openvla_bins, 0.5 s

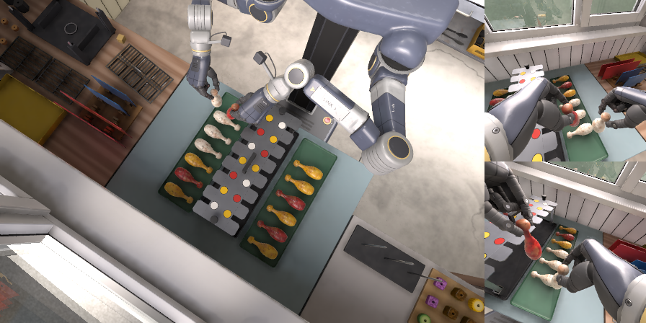R -97 -231 1017, 35 41 84, -53 83 -18, 10, tips 15 28 124, 16 61 126, 7 45 65, -10 42 58, -22 41 53. L -20 -166 937, -48 -12 87, 52 -83 18, 10, tips 16 -27 124, 15 -61 125, 7 -44 65, -10 -43 58, -22 -41 53. Base. Camera 1135, 0 -22 -98

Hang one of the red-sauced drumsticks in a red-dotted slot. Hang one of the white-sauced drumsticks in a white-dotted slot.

128 128 128 128 128 128 0 128 128 128 128 128 128 128 128 128 128 128 128 128 128 128 138 146 182 128 128 128 0 128 128 128 128 128 128 128 128 128 128 128 128 128 128 128 128 128 128
